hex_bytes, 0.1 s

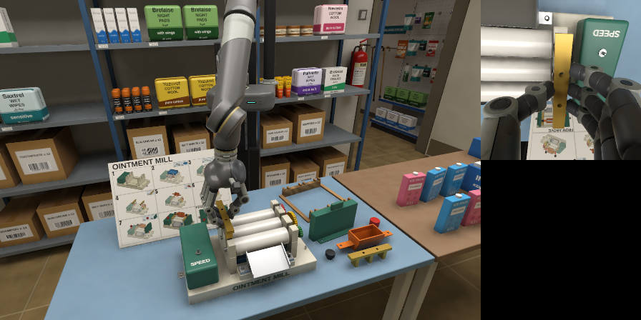R -61 466 625, -8 100 -2, -95 -8 -29, 13, tips 0 -20 176, 30 17 178, 0 17 178, -30 17 178. Base. Camera 664, -1 43 90, 100 3 0

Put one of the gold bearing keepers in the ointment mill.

7FF801824800800800FFF800800800800800800800800800800800800800800800
